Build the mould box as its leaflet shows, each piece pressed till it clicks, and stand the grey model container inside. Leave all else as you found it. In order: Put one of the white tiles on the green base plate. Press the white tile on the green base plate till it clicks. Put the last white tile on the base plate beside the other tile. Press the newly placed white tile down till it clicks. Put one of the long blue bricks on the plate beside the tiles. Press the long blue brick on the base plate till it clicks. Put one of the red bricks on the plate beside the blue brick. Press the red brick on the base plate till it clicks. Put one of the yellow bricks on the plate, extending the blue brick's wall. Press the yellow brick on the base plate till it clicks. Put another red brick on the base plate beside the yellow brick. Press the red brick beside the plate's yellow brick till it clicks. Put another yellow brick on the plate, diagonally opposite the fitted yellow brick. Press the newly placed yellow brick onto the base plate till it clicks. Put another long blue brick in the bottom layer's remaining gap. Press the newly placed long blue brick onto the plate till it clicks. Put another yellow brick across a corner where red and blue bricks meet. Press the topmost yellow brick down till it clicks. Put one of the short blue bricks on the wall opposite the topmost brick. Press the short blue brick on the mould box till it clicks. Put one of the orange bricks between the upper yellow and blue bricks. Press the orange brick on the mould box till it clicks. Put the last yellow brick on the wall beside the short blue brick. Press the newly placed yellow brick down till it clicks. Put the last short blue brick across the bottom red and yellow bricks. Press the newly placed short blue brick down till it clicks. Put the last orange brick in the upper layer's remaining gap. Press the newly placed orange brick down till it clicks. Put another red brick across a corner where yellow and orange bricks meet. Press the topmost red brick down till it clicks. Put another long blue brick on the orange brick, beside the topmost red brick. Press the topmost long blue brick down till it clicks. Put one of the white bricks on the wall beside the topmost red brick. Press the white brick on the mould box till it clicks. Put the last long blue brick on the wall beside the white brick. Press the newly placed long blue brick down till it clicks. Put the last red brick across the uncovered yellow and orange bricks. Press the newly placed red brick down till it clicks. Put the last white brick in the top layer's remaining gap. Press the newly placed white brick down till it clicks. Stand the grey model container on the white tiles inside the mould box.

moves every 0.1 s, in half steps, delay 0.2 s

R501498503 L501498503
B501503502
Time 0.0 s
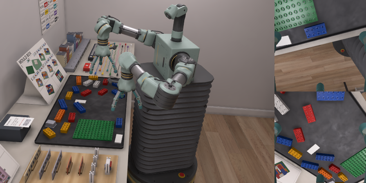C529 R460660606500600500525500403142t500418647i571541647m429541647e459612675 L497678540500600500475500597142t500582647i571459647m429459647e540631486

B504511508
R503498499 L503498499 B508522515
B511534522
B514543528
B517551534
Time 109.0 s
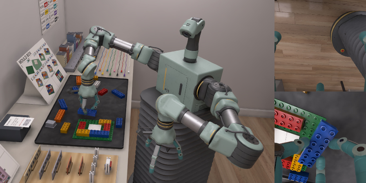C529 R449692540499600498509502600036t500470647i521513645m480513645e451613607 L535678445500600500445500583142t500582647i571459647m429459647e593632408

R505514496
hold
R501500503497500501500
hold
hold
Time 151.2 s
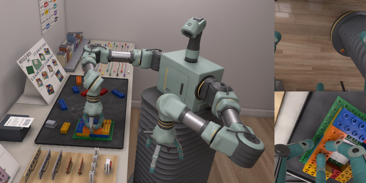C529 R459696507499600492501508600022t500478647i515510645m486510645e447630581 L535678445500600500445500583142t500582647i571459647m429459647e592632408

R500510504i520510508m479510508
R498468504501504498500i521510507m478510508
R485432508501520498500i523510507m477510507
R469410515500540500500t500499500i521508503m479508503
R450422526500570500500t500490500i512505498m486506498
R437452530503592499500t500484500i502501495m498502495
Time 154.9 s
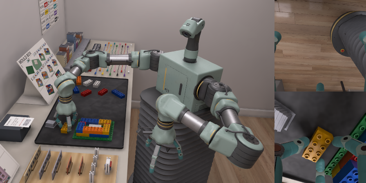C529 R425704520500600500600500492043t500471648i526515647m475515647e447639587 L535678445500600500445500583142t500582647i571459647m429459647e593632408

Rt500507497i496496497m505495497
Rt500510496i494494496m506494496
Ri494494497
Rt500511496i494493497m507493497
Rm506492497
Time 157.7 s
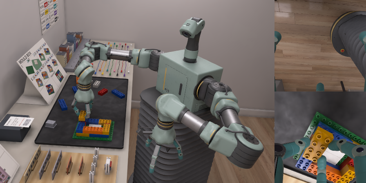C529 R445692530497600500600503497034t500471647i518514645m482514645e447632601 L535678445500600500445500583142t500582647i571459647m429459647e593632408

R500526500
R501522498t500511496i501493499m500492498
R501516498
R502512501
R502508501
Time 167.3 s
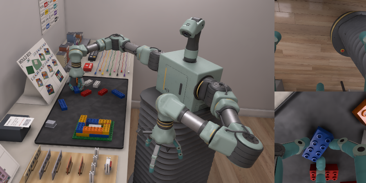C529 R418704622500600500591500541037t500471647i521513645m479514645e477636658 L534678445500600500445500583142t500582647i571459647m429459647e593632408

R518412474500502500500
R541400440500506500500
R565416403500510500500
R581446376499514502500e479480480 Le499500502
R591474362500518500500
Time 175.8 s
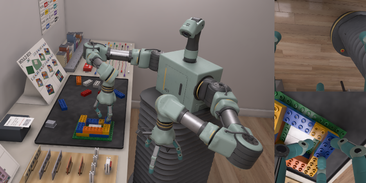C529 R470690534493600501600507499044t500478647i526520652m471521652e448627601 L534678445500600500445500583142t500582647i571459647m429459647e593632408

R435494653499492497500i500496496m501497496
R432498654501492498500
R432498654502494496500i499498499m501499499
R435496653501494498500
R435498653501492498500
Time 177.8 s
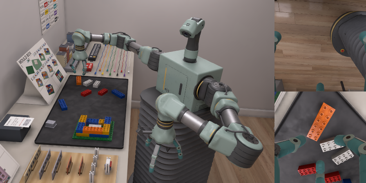C529 R417690653501600499598499518058t500463647i532519647m468519646e486636665 L534678446500600500445500583142t500582647i571459647m429459647e593632408

R500522504502500501500e495502497
Re496502498
hold
hold
hold
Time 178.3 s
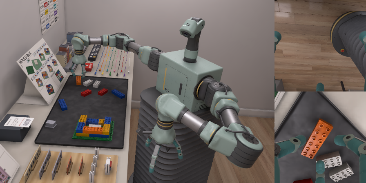C529 R416697656500600500598500518058t500463647i532519647m468519646e486636665 L534678445500600500445500583142t500582647i571459647m429459647e593632408

hold
hold
R504496497
hold
R504494497
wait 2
R501496498
hold
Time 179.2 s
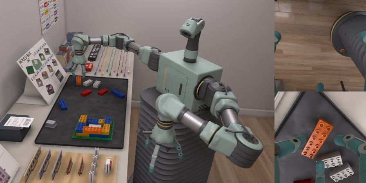C529 R416697656500600500598500518058t500463647i532519647m468519646e486636665 L534678445500600500445500583142t500582647i571459647m429459647e593632408

R503498499
R503504499500498500500
R505512498500496500500
R504522500
R504532500
R504532500
R503526499
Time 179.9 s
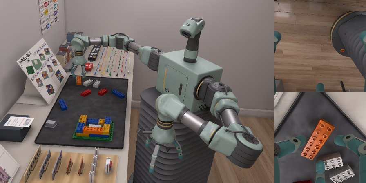C529 R416700656500600500598500520058t500463647i532519647m468519646e486637665 L534678445500600500445500583142t500582647i571459647m429459647e593632408

R503516499
R503506499
hold
Rt500505500i496498500m503498500
Rt500512500i489494500m510494500
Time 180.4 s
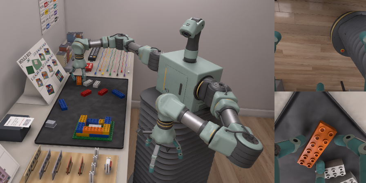C529 R416705656501600500598499520058t500463647i532519647m468519646e485637665 L534678445500600500445500583142t500582647i571459647m429459647e593632408

Rt500512500m510494500
Rt500512500i489494500m510494500
Rt500502499i499498499m501499499
Rt500505497i496495497m504496497
Rt500508495i493493495m507494495
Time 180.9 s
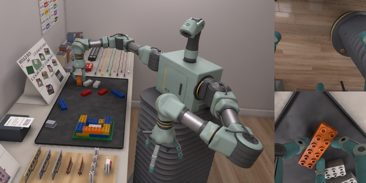C529 R416704656500600500598500520041t500471648i523515648m476515647e485637665 L534678445500600500445500583142t500582647i571459647m429459647e593632408

Rt500509496i493494496m507494497
Rt500511497i493493497m506494498
Rt500510498i495493498m502495500
Ri497493498m501494499
Rt500510497i499493499
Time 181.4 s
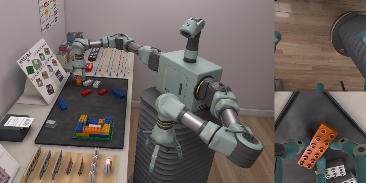C529 R416705656500600500598500520035t500471647i519514645m480514645e485637665 L534678445500600500445500583142t500582647i571459647m429459647e593632408

hold
R504478497i500493499m500493499
R503448495i495495498m504495498
R511418474499494502500
R522402441499486502500
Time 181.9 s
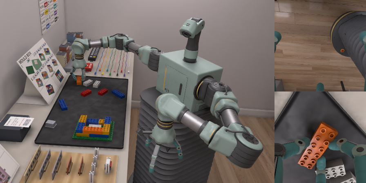C529 R416703656500600500598500520035t500471647i520513645m480514645e486637665 L534678446500600500445500583142t500582647i571459647m429459647e593632408

R536412406500476500500
R545440377500466500500
R551470360500458500500
R556488351500454500500
R558494347500450500500i497493498
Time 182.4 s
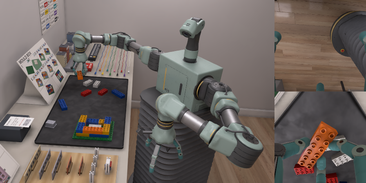C529 R421688640500600500594501534035t500471647i519514645m480514645e487636666 L535678445500600500445500583142t500582647i571459647m429459647e593632408

R559496346498448499500
R559498346498444499500
R559498346497442501500
R559498346497442501500
R558496347497442501500
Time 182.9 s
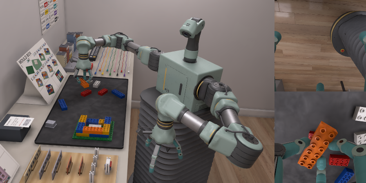C529 R432687609499600500576501565035t500471647i519514645m480514645e479635660 L534678445500600500445500583142t500582647i571459647m429459647e593632408

R558496347498442499500
R558496347498442499500
R558498347498444499500
R556498346497446501500e423470380 Le500500500
R558496347497448501500e428468371
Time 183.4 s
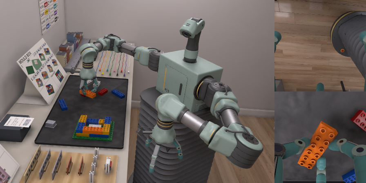C529 R444687578499600499543501590035t500471647i519514645m480514645e463634643 L534678445500600500445500583142t500582647i571459647m429459647e593632408

R557496349497452501500e435468362
R554496359498458499500e444488362
R547498376498466499500i497492498e457492371
R538504402498476499500
R526514437498484499500i495494498m504495498
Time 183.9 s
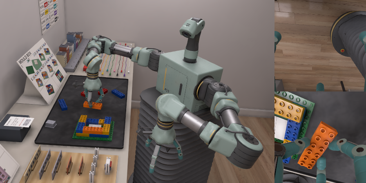C529 R455687547500600498511502599035t500471647i519514645m480514645e451629616 L535678445500600500445500583142t500582647i571459647m429459647e593632408

R516518465
R507518488
R502514496
hold
hold
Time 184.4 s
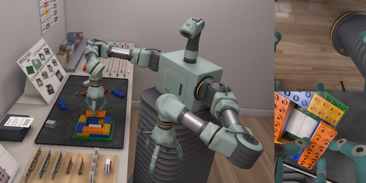C529 R459690536500600498501502600035t500471647i519514645m481514645e448631607 L535678445500600500445500583142t500582647i571459647m429459647e593632408

hold
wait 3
R500498504
hold
hold
hold
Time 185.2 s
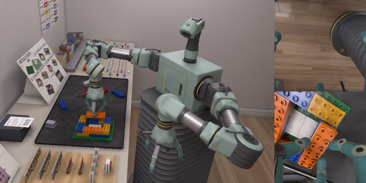C529 R458691536500600497501503600035t500471647i519514645m481514645e448631607 L535678445500600500445500583142t500582647i571459647m429459647e593632408

hold
R504502502499500506500
R504506502499500511500
R504508502501500512500
R504510502500500509500
R504508500
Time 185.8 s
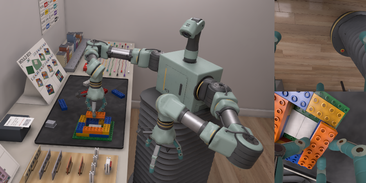C529 R459692536497600497501503600035t500471647i519514645m481514645e448631607 L535678445500600500445500583142t500582647i571459647m429459647e593632408

R506506501
R504504502500500496500
R501506503500500491500
R499512502499500488500
R499518502500500491500
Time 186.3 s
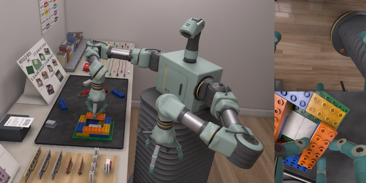C529 R459694536495600497501503600035t500471647i519514645m481514645e448632607 L535678445500600500445500583142t500582647i571459647m429459647e593632408

R499518502
R500514500
R502510501
R502506501t500507498i497495498m502496499
R502504501t500503499i499498499m501499499
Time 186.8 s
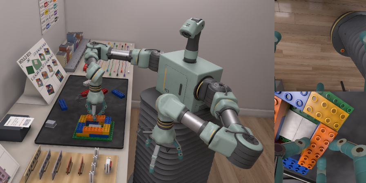C529 R459697536500600497501503600035t500471647i519514645m481514645e448635607 L535678445500600500445500583142t500582647i571459647m429459647e593632408

Rt500499500i501500500m499500500
Rt500498500i502501500m498501500
Rt500497500i504502500m496501500
Rt500496500i505502501m495502501
Rt500495500i509503501m493502501
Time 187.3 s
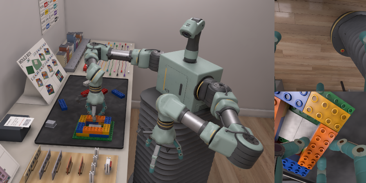C529 R459698536500600497501503600038t500469647i519515645m480515645e448635607 L535678445500600500445500583142t500582647i571459647m429459647e593632408

Rt500498499i507502501m493502501
Rm495501501
Ri503500501
Rm498500501
R501498503
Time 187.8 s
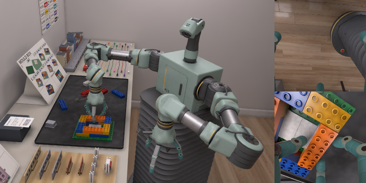C529 R459698536500600497501503600052t500465646i529518647m471517646e448635607 L535678445500600500445500583142t500582647i571459647m429459647e593632408

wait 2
R502484501
R502470501t500503501i496497500m504498500
R503462499t500511501i489493500m511494500
R502464496497500501500t500512500
R504476488496500500500t500503499i495497499m504497499
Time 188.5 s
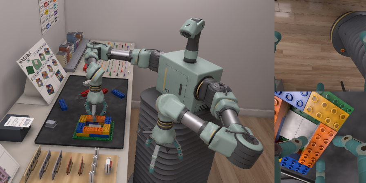C529 R459695536500600497501503600046t500469647i526515647m473516647e448633607 L535678445500600500445500583142t500582647i571459647m429459647e593632408

R506486480493500501500t500507497i491495496m508495496
R507496479493500501500t500502499i497498499m502498499
R506504480493500501500t500506499i494496498m506497498
R505510487t500506498i493496497m507496497
R504518493t500506498m507496497
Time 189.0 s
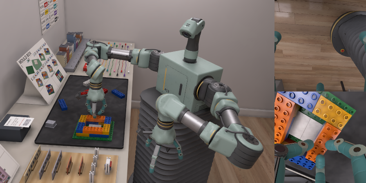C529 R459693533500600493501507600024t500479645i516509645m483510645e448633606 L535678445500600500445500583142t500582647i571459647m429459647e593632408

R503528499498500499500t500497502i505503503m496502503
R501536503t500495503i508505504
R500542504i509506505m492505505
R502548505i511507506m490506506
R499548506i512509506m489508506
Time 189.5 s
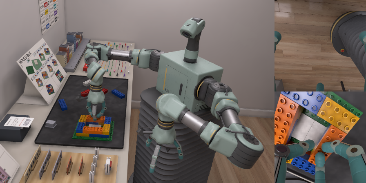C529 R460695531499600491501509600015t500478647i511505642m488506642e448635606 L535678445500600500445500583142t500582647i571459647m429459647e593632408

Ri513510507m487509508
Ri515512509m485511509
R500544504i516514510m484512510
Ri518515511m483513511
Ri520516512m481514512
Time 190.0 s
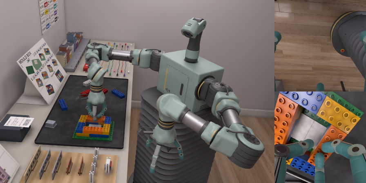C529 R460696531499600491501509600016t500478647i512505640m488506640e448636606 L535678445500600500445500583142t500582647i571459647m429459647e592632408

R501530507i521516512m480514512
R500506504i523517512m478515512
R500488504t500496500i529520510m472518511
R500478504i532520508m469518509
R502472505i525514504m479511504
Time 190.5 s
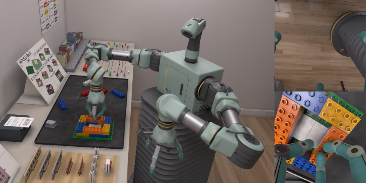C529 R460695531500600492501508600027t500477647i517513648m483512647e448635605 L535678445500600500445500583142t500582647i571459647m429459647e592633408

Ri523511503m482507502
Ri503499499m493502499
Ri489491497m510493497
Ri484488496m514491496
Ri487491496m513492496
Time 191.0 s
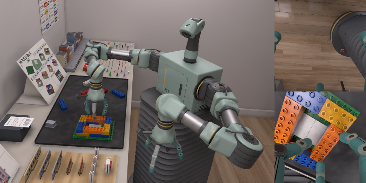C529 R460691531500600492501508600057t500474647i536522650m465521650e448633605 L535678445500600500445500583142t500582647i571459647m429459647e593632408

Rt500504500i491495498m509494498
R499500502i493496499m506496499
R496504503t500504499i495497498m505497498
R489506503t500501500i497498500m502499500
R484504505m501500500
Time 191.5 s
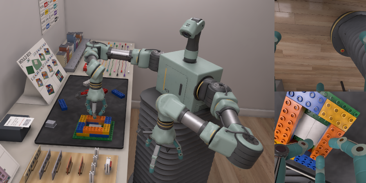C529 R459692531500600492501508600030t500478647i520512647m480511647e448633605 L535678445500600500445500583142t500582647i571459647m429459647e593632408

R482502504
R484504505
R491510504
R496520503
R499530502
